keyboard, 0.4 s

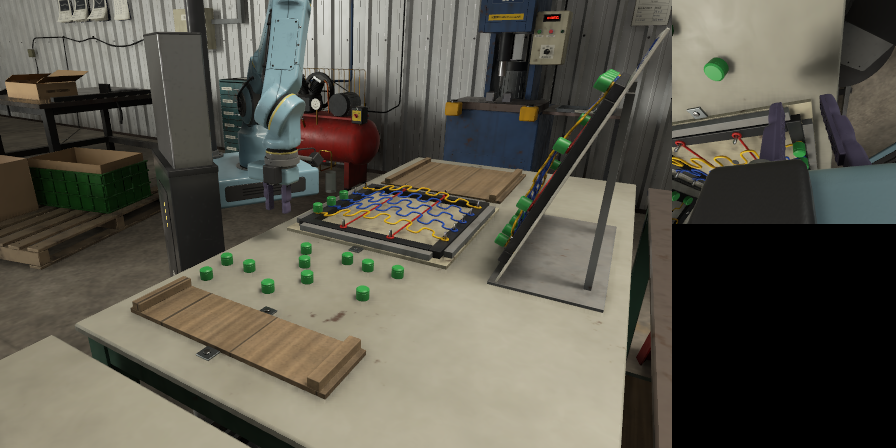R -107 308 906, 0 100 0, -85 0 53, 32. Base. Camera 375, 0 36 93, 100 0 0

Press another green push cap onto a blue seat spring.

> a51 f1 s72
